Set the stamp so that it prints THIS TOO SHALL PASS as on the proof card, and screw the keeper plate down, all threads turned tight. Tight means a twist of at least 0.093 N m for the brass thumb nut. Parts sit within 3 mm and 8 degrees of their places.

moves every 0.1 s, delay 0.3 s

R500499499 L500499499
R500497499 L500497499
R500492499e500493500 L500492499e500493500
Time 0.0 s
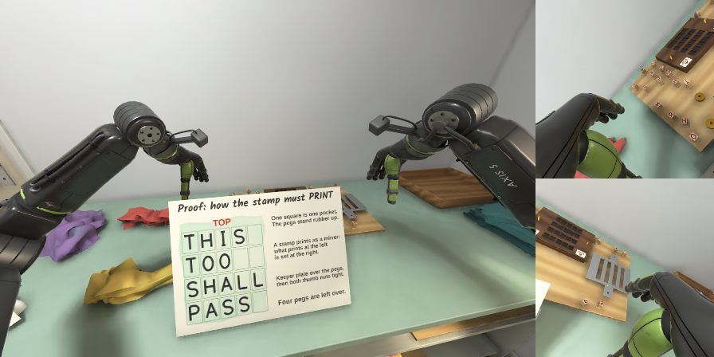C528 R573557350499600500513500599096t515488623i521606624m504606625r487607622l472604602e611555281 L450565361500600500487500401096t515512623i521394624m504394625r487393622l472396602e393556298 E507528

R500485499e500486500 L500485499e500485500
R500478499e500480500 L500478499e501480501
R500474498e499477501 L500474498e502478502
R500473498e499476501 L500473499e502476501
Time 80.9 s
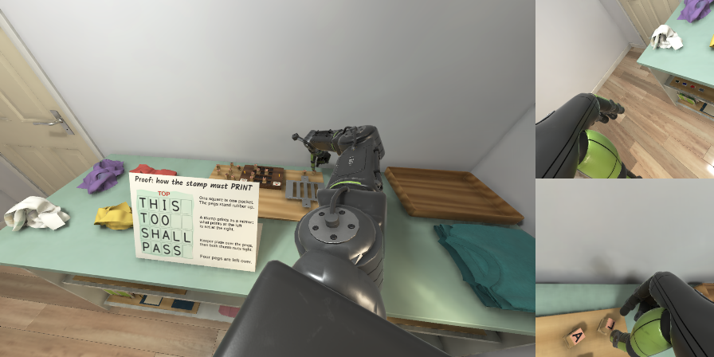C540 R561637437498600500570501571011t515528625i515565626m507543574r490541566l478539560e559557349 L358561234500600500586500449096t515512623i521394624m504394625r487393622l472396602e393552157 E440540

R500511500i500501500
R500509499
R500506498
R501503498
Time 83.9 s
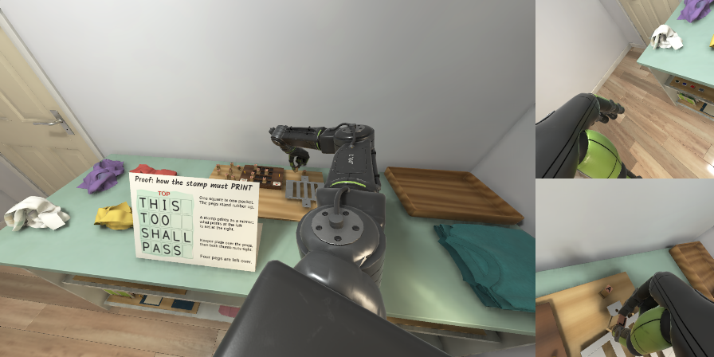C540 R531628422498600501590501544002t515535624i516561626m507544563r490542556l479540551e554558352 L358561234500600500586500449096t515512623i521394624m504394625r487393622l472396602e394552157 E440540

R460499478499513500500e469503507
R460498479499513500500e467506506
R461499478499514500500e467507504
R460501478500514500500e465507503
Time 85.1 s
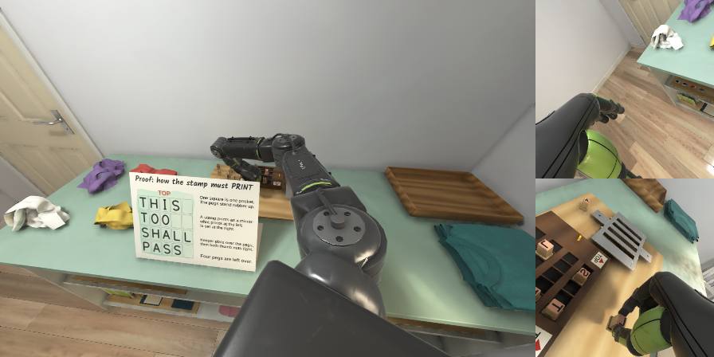C540 R482636397499600499599501486003t515535624i516561626m507545562r490542556l478541551e515567357 L358561234500600500586500449096t515512623i521394624m504394625r487393622l472396602e394552158 E440540

R501503499
hold
hold
Rt501509497i501491497
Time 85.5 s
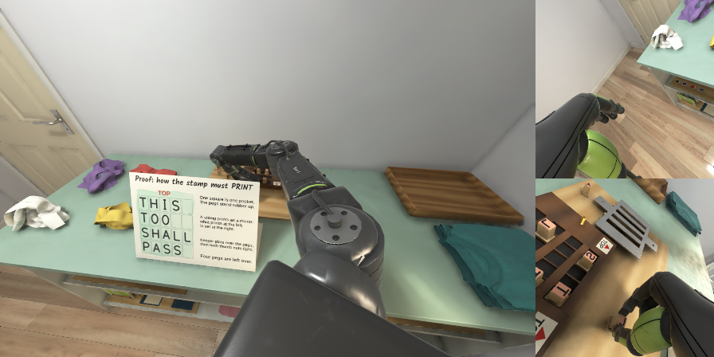C540 R481643396499600499599501485003t515535624i516561626m507545562r490543556l478541551e512571356 L358560234500600500586500449096t515512623i521394624m504394625r487393622l472396602e394552157 E440540

Rt500503499i500497499
Rt500499500i500501500
Rt500497500i500503500
Rt500495500i499504500
hold
Ri500502500m500499503r500498502l501499502
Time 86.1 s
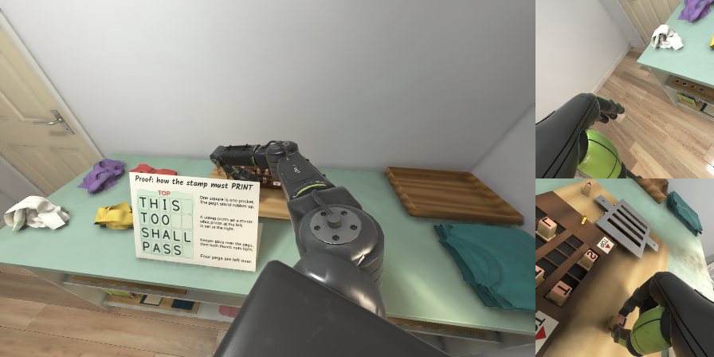C540 R481643396498600499599501485006t515533625i515562626m507545562r490543556l478542551e512571356 L358561234500600500586500449096t515512623i521394624m504394625r487393622l472396602e394552157 E440540

Rm500499504r500497504l501498503
R500497499m500499508r500498507l501498506
R500489499500501500500m500500505l500500504
R500481499500499500500i500499500r500500503l500500502
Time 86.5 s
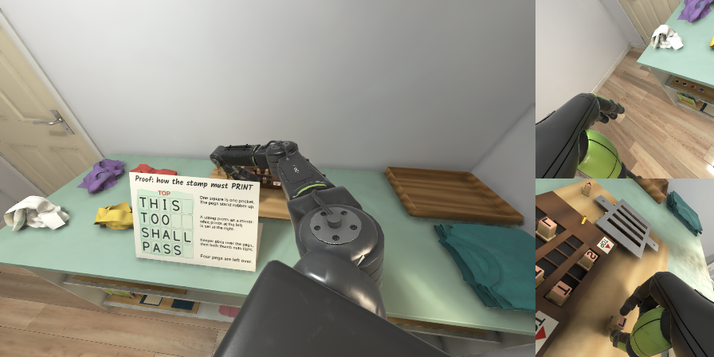C540 R481643396498600499599501485011t515529624i515566626m507544564r490542557l478541552e512571356 L358561234500600500586500449096t515512623i521394624m504394625r487393622l472396602e394552157 E440540

R501480499500491500500m499500502r500500502l500500502
R501484499500482500500r500500502
R500491499500475500500m500500502r500500502
R500497499500472499500m500500502r500500502l501500501e516492501
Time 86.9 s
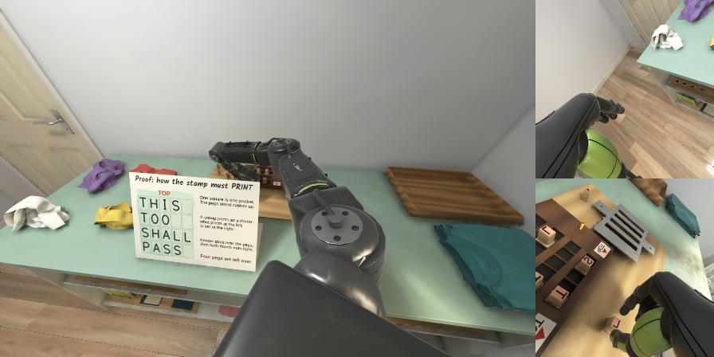C540 R481638396498600499599501488011t515529624i515565626m507544570r490540563l478540557e513569356 L358561234500600500586500449096t515512623i521394624m504394625r487393622l472396602e394552157 E440540

R501499499500471499500m500500502
R500498499500470500500m500500502
R500499499500470500500l500499501
R501499499500470500500
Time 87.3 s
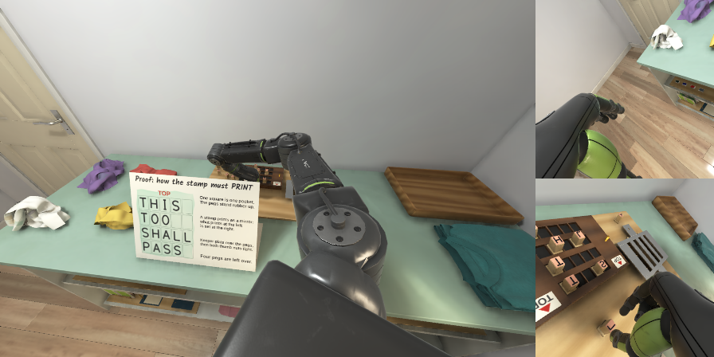C540 R481635396500600499596501526010t515529624i515565626m506543572r490540566l479540559e520566357 L358561234500600500586500449096t515512623i521394624m504394625r487393622l472396602e394552157 E440540

R501499499500470500500
R501499499500470500500m500500501
R501499499500470500500
R500499499500470500500
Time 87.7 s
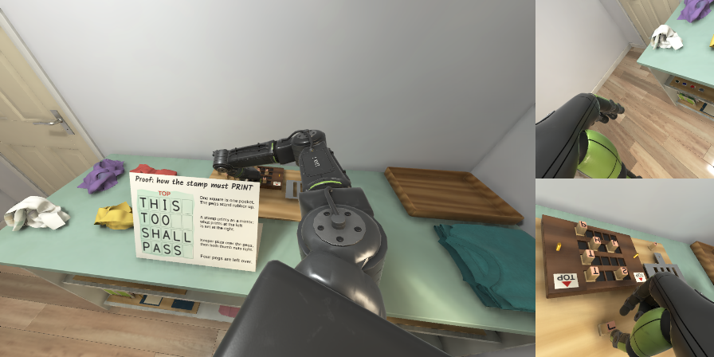C540 R481635396500600499574501567010t515529624i515565626m506543574r490540566l479539560e530564358 L358561234500600500586500449096t515512623i521394624m504394625r487393622l472396602e394552157 E440540

R500498499500470501500
R501498499500470501500
R501499499500470500500
R501499499500470500500
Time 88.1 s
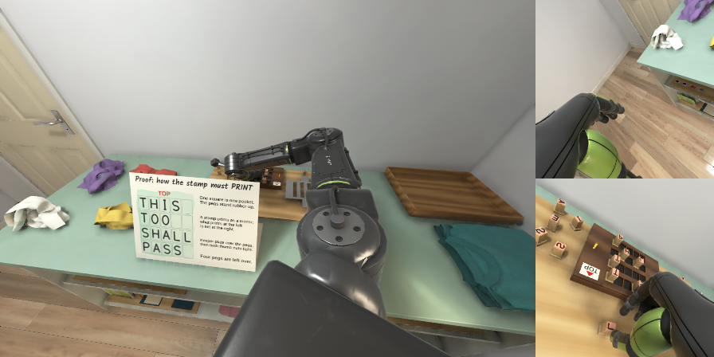C540 R480635396500600500531500595010t515529624i515565626m507543574r490540566l478539560e543561355 L358561234500600500586500449096t515512623i521394624m504394625r487393622l472396602e394552157 E440540

R501499499500470501500
R501499499500470501500
R501499498500470500500
R501499499500470500500
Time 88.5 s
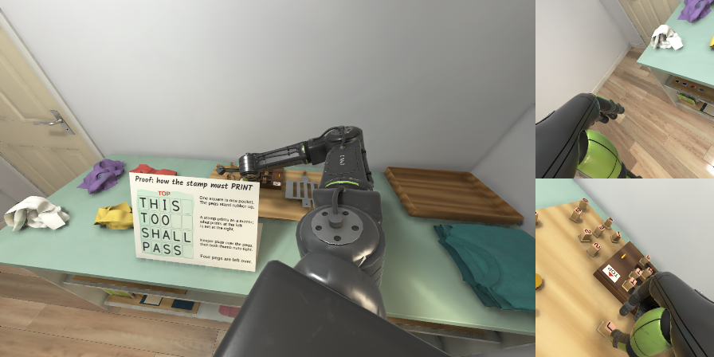C540 R480635396500600500490500600010t515529624i515565626m507543574r490540566l478539560e551559353 L358561234500600500586500449096t515512623i521394624m504394625r487393622l472396602e394552158 E440540

R501499499499470501500
R501499499499471501500
R501499499500473500500
R501499499500474500500
